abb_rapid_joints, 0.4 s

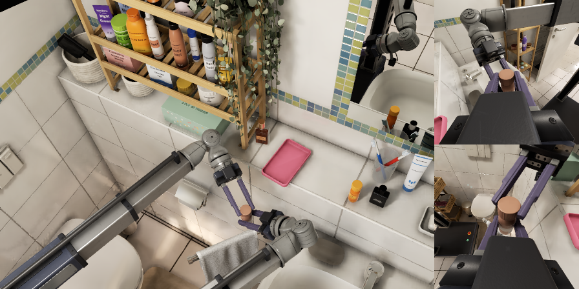R joints 24 120 134 54 -106 -102, 662 -242 35, 6 83 -56, 100 -7 1, 33. L joints -17 170 198 70 -105 -96, 664 -240 89, -51 -79 -33, -84 55 0, 34. Torso joints 817. Camera 153 -597 1393, 43 35 -83, 52 -85 -9
T_ROB_R: MoveAbsJ [24.2,119.5,133.8,54.4,-106.4,-101.9], vmax, fine, tool0;
T_ROB_R: g_MoveTo 32.7;
T_ROB_L: MoveAbsJ [-16.7,169.6,197.9,69.8,-105.3,-95.9], vmax, fine, tool0;
T_ROB_L: g_MoveTo 33.8;
Set_torso [816.8];

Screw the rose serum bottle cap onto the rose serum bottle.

T_ROB_R: MoveAbsJ [23.9,121.5,135.9,54.2,-107.2,-102.5], vmax, fine, tool0;
T_ROB_R: g_MoveTo 53.6;
T_ROB_L: MoveAbsJ [-17.0,171.7,199.9,69.6,-106.5,-96.3], vmax, fine, tool0;
T_ROB_L: g_MoveTo 17.8;
